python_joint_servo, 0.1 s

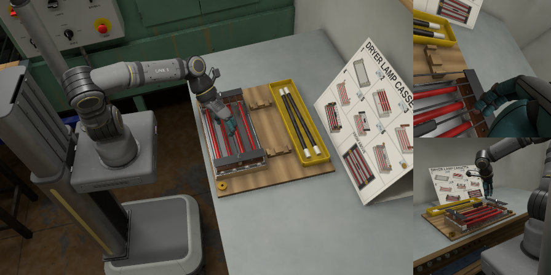R joints 84 25 100 122 -67 67 101, 437 -43 140, -1 1 -100, 58 -82 -1, 46, tips 13 10 105, 20 68 105, 5 70 105. Torso joints 522. Base. Camera 438 -778 1009, -6 63 -78, 99 -8 -13
arm.servo_j([1.458, 0.436, 1.750, 2.135, -1.165, 1.177, 1.766])
arm.gripper.move(0.046)
arm.move_thumb(0.013, 0.010, 0.105)
arm.move_index(0.020, 0.068, 0.105)
arm.move_middle(0.005, 0.070, 0.105)
torso.move(0.522)
base.move(0.000, 0.000, 0.000)

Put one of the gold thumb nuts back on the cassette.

arm.servo_j([1.893, 0.793, 1.947, 2.284, -1.391, 1.027, 1.263])
arm.gripper.move(0.038)
arm.move_thumb(0.013, 0.015, 0.105)
arm.move_index(0.020, 0.065, 0.105)
arm.move_middle(0.005, 0.065, 0.105)
